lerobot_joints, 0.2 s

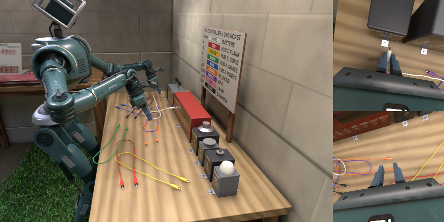R joints 43 70 -42 123 63 -83 45, 447 -317 142, 41 1 -91, 1 -100 0, 26. L joints 43 40 -40 91 43 -83 31, 573 275 58, 40 -1 -91, 0 -100 1, 10. Torso joints 403. Base. Camera 369 -1261 579, 15 90 -40, 99 -16 1
{"right_j1.pos": 43.3, "right_j2.pos": 70.3, "right_j3.pos": -42.1, "right_j4.pos": 123.2, "right_j5.pos": 62.6, "right_j6.pos": -82.8, "right_j7.pos": 44.8, "right_grip.pos": 23, "left_j1.pos": 43.0, "left_j2.pos": 39.8, "left_j3.pos": -40.0, "left_j4.pos": 91.4, "left_j5.pos": 43.1, "left_j6.pos": -82.9, "left_j7.pos": 31.0, "left_grip.pos": 9, "t1.pos": 403.3, "forward.pos": 0.0, "left.pos": 0.0, "turn_left.pos": 0.0}

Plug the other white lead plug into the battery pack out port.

{"right_j1.pos": 43.3, "right_j2.pos": 70.3, "right_j3.pos": -42.1, "right_j4.pos": 123.2, "right_j5.pos": 62.6, "right_j6.pos": -82.7, "right_j7.pos": 44.8, "right_grip.pos": 23, "left_j1.pos": 43.6, "left_j2.pos": 38.6, "left_j3.pos": -40.6, "left_j4.pos": 88.8, "left_j5.pos": 42.2, "left_j6.pos": -81.5, "left_j7.pos": 30.1, "left_grip.pos": 0, "t1.pos": 403.3, "forward.pos": -0.1, "left.pos": -0.2, "turn_left.pos": 0.0}
